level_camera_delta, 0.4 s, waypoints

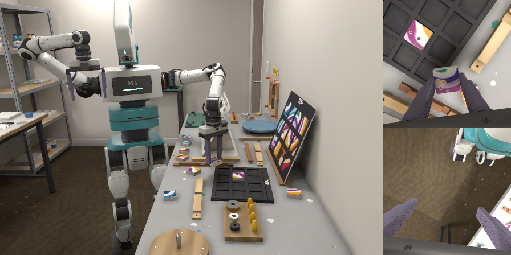R -479 265 1338, 0 100 0, 96 0 28, 128. L 81 553 1229, 0 100 0, -82 0 -57, 50. Base. Camera 633, -1 31 95, 100 4 0

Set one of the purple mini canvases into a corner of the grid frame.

R500500500 L542520520500426500494 B500500500
